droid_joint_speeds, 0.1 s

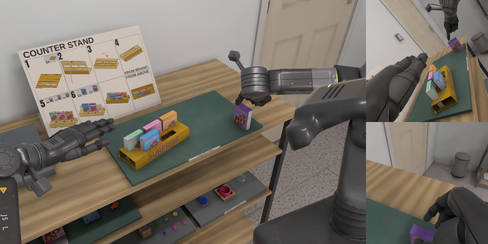R joints 122 28 -97 97 -118 104 -30, 620 -156 118, 52 12 -84, 23 -97 0, 17, tips 15 24 125, 15 70 125, 6 43 74, -10 40 66, -21 39 60. L joints 61 74 -20 90 -51 76 133, 496 357 149, 23 -43 -87, -41 77 -48, 30, tips 55 -104 75, 27 -143 97, 4 -153 102, -17 -142 101, -39 -120 89. Torso joints 154. Base. Camera -110 377 697, 73 -32 -60, -40 -92 0

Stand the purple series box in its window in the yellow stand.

[0.00, 0.00, 0.02, 0.01, 0.00, 0.02, -0.01, 0.82, 0.000, 0.000, 0.000, 0.000, 0.000, 0.000, 0.000, 0.000, 0.000, 0.000, 0.000, 0.000, 0.000, 0.000, 0.000, 0.01, 0.00, 0.01, 0.00, 0.00, 0.00, 0.01, 0.69, 0.000, 0.000, 0.000, 0.000, 0.000, 0.000, 0.000, 0.000, 0.000, 0.000, 0.000, 0.000, 0.000, 0.000, 0.000, -0.003, 0.000, 0.000, 0.00]
